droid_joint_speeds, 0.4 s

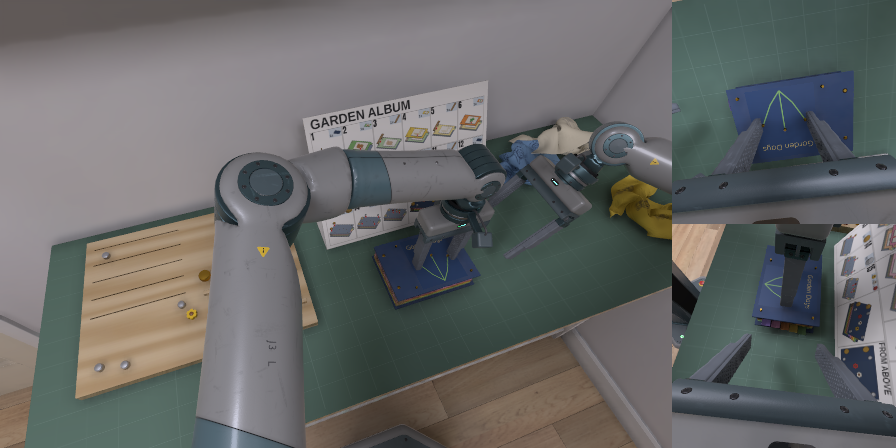R joints 63 72 -64 109 -68 73 -59, 517 -328 884, 0 57 -82, 100 0 0, 104. L joints 98 -9 -104 85 99 -76 91, 513 -186 857, -1 1 -100, 1 100 1, 72. Torso joints 630. Base. Camera 223 143 1522, 54 -19 -82, -32 -95 1

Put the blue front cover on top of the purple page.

[0.00, 0.00, 0.00, 0.00, 0.00, 0.00, 0.00, 0.19, -0.01, 0.02, 0.00, 0.04, -0.03, 0.04, 0.02, 0.57, 0.000, 0.000, 0.000, 0.000]
